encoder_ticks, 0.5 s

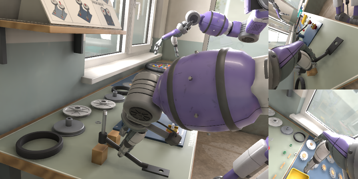R joints 9 67 14 114 58 -64 19, 439 -410 234, 0 0 -100, 100 0 0, 96, tips 15 -12 123, 21 106 124, 4 106 125, -13 107 122. L joints 14 61 -21 98 99 -44 -106, 386 299 51, 42 0 -91, 0 100 0, 7, tips 15 -37 124, 23 -59 125, 6 -58 125, -10 -40 60. Torso joints 473. Base. Camera 231 756 349, 29 -92 -27, -94 -33 10
2146,2810,2206,3346,2710,1318,2261,96,15,-12,123,21,106,124,4,106,125,-13,107,122,2211,2747,1809,3160,3172,1553,843,7,15,-37,124,23,-59,125,6,-58,125,-10,-40,60,473,0,0,2048

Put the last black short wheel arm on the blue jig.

2145,2809,2206,3345,2710,1318,2260,96,15,-12,123,21,106,124,4,106,125,-13,107,122,2211,2765,1809,3199,3155,1561,888,0,17,-54,117,22,-49,122,5,-51,121,-10,-42,56,473,0,0,2048
